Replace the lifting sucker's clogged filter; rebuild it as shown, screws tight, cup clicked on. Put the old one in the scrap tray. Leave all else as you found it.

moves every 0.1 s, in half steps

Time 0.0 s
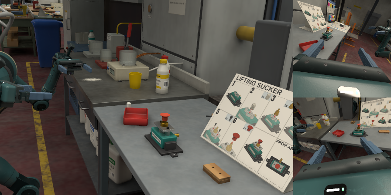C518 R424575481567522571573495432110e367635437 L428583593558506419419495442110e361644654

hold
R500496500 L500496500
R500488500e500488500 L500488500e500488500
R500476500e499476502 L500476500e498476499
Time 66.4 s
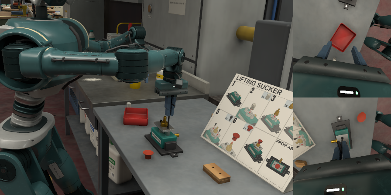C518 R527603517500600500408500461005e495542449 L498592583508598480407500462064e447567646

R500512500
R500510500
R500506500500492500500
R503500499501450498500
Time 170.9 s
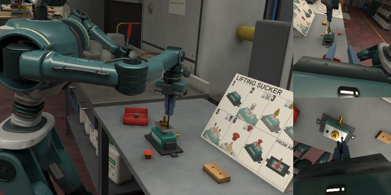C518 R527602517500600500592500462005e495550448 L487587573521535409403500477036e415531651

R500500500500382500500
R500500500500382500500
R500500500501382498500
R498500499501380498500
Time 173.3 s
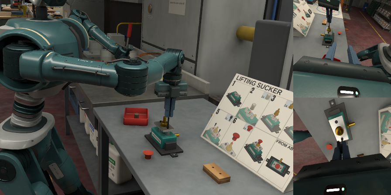C518 R526604517500600500598500521005e495551448 L487587573521535409403500477036e415531651

R500504500499616502500
R500504500499616502500
R500504500499616502500
R501504498499616502500
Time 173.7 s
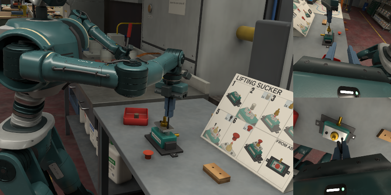C518 R527604517500600500579500438005e495551448 L487587573521535409403500477036e415531651

R501504498499616502500
R501504498499616502500
R501504498499616502500
R501504498499616502500
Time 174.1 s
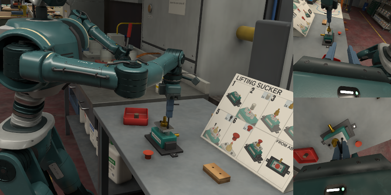C518 R527604517500600501503501400005e494552448 L487587573521535409403500477036e415531651

R501504498499616502500
R501504498499618502500
R499504497499616502500
R499504497499616502500
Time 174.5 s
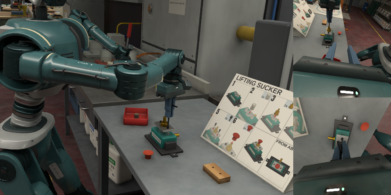C518 R527604517500600501425501434005e494553448 L487587573521535409403500477036e415531651

R498504499499616502500
R498504499499618502500
R500504500499610502500
R501504498499568502500
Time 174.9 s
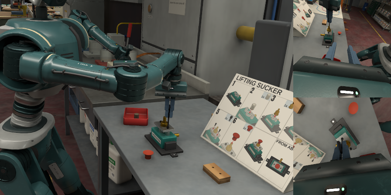C518 R526604517500600501400500509005e494554448 L487587573521535409403500477036e415531651

R501504498499524502500
hold
hold
R500496500498482499500
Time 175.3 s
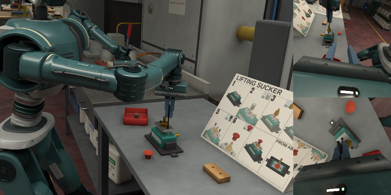C518 R526604517500600501401500512005e494555448 L487587573521535409403500477036e415531651

R500488500498460499500
R500488500500426500500
R500494500501398498500
R502498501501384498500
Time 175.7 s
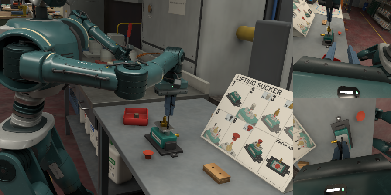C518 R526602517500600500407500462005e494553448 L487587573521535409403500477036e415531651

R502500501501382498500
R502500501501380498500
R500500500501380498500
R500500500501382498500
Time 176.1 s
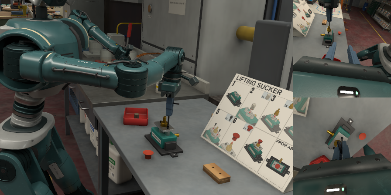C518 R527602517500600500483500401005e494552448 L487587573521535409403500477036e415531651

R502500501501382498500
R501500503501382498500
R499500502500384500500
R499500502500382500500
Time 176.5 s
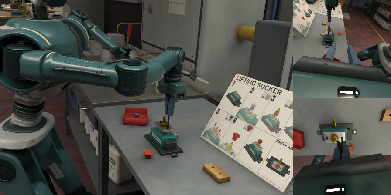C518 R527602517500600500566500425005e495551449 L487587573521535409403500477036e415531651

R499500502501382498500
R499500502501380498500
R498500499501382498500
R498500499501380498500
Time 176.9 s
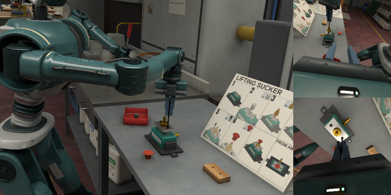C518 R526602517500600500600500505005e495550449 L487587573521535409403500477036e415531651

R500500500501382498500
R500500500501382498500
R500500500500382500500
R498500499500382500500
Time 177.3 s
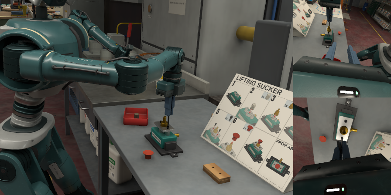C518 R526603517500600500567500575005e495549448 L487587573521535409403500477036e415531651

R498500499501382498500
R499500497501380498500
R501500498501386498500
R500502500500410500500
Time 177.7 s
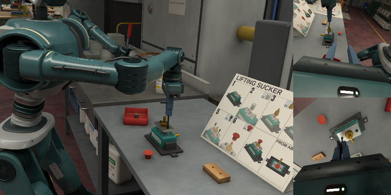C518 R526603517500600501477499597005e495549448 L487587573521535409403500477036e415531651

R500502500500440500500
R500506500500470500500
R500512500
R500510500
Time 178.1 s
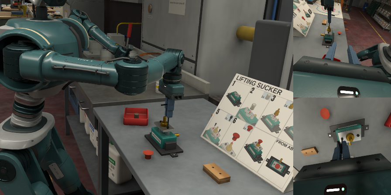C518 R526604517500600500458500591005e495550448 L487587573521535409403500477036e415531651

R500504500500508500500
R500502500500550500500
R500502500500594500500
R500502500499612502500
